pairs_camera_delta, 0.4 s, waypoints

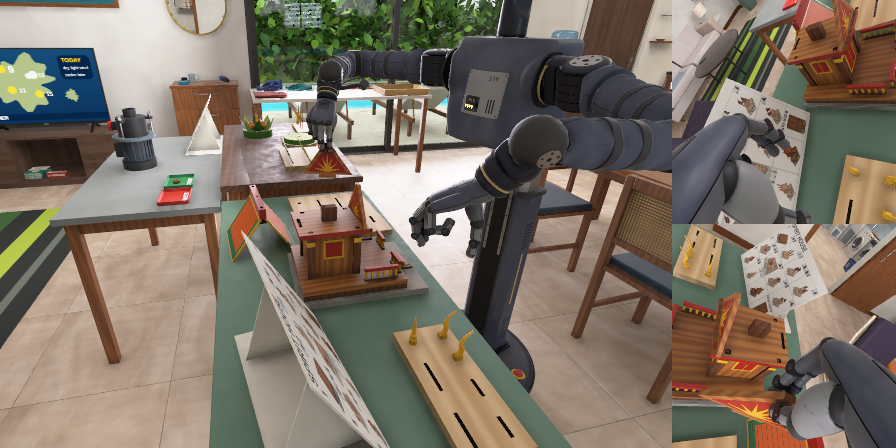R -25 -219 1137, -1 90 43, -22 42 -88, 2, tips 15 37 125, 25 53 126, 6 56 125, -10 43 56, -22 42 51. L 191 34 681, -1 90 44, 85 24 -47, 68, tips 15 -5 125, 24 -88 125, 6 -88 125, -10 -40 66, -22 -39 59. Base. Camera 632, 1 -90 -44

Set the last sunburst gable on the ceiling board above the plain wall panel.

R: position x=-17 y=+19 z=-50 rotation rx=-0.2 ry=+16.2 rz=+8.4 grip=-2 thumb thumb_x=+5 thumb_y=+22 thumb_z=-9 index index_x=-5 index_y=-13 index_z=-6 middle middle_x=-1 middle_y=-9 middle_z=-5 ring ring_x=+0 ring_y=+0 ring_z=+0 little little_x=+0 little_y=+0 little_z=+0 | L: position x=+0 y=+0 z=+0 grip=-1 thumb thumb_x=+0 thumb_y=+0 thumb_z=+0 index index_x=+0 index_y=-1 index_z=+0 middle middle_x=+0 middle_y=+0 middle_z=+0 little little_x=+1 little_y=+0 little_z=+0 | base forward=+0 left=+0 turn_left=+0.0
